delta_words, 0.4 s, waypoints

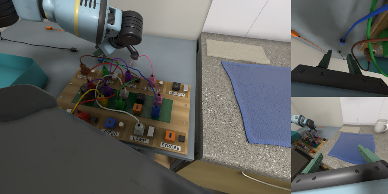R 447 164 15, -34 40 85, 93 -1 38, 110. L -180 342 472, -66 63 40, -51 1 -86, 48. Base. Head 28 55. Camera 1264, 0 82 57, 100 0 0

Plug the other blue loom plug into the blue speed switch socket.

R right 0 L left 9 down 45 away 2 tipaway 0 close 19
